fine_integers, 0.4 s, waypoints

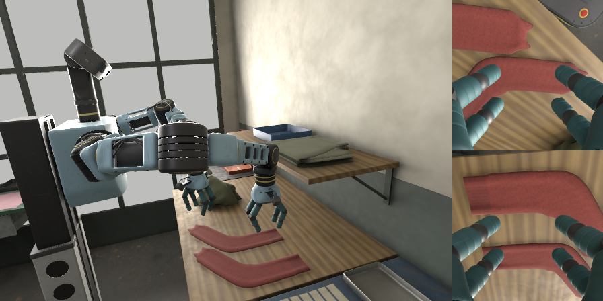R 493 -333 174, -1 0 -100, -98 22 1, 50, tips 19 -33 131, 19 33 131, -19 33 131, -19 -33 131. L 347 -120 174, -1 1 -100, -48 88 1, 49, tips 19 33 131, 19 -33 131, -19 -33 131, -19 33 131. Base. Camera 125 -890 589, 40 88 -25, 90 -43 -8
49251,-33261,17363,19629,-24437,-71,4951,1857,-3274,13125,1857,3297,13116,-1857,3297,13116,-1857,-3297,13116,34712,-11959,17425,7830,-30386,-163,4901,1857,3261,13105,1857,-3261,13098,-1857,-3263,13098,-1857,3266,13095,0,0,0

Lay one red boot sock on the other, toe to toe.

49416,-33575,16014,20245,-24016,23,4982,1857,-3294,13127,1857,3336,13148,-1857,3337,13148,-1857,-3336,13148,34350,-13212,15984,6488,-30712,-53,4941,1857,3282,13107,1857,-3227,13115,-1857,-3227,13115,-1857,3233,13113,0,-1,0
